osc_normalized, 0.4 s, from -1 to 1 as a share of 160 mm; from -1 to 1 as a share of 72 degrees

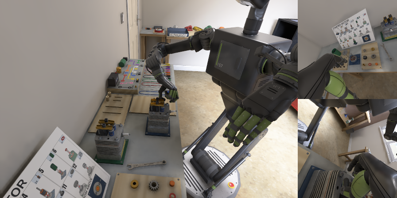R 372 -83 134, 31 33 -89, -68 73 3, 10, tips 17 29 106, 17 65 108, 6 43 74, -10 40 66, -21 39 60. L 405 344 339, 0 0 -100, -100 0 0, 96, tips 15 12 123, 21 -106 124, 4 -106 125, -13 -107 122, -28 -104 102. Base. Camera 780 530 652, -36 -74 -56, -90 43 2

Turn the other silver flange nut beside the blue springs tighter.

[0.004, -0.001, -0.044, -0.003, -0.005, 0.001, 0.79, 0.000, 0.000, 0.000, 0.000, 0.000, 0.000, 0.000, 0.000, 0.000, 0.000, 0.000, 0.000, 0.000, 0.000, 0.000, 0.000, 0.000, 0.000, 0.000, 0.000, 0.000, -1.00, 0.000, 0.000, 0.000, 0.000, 0.000, 0.000, 0.000, 0.000, 0.000, 0.000, 0.000, 0.000, 0.000, 0.000, 0.000, 0.000, 0.000, 0.000]
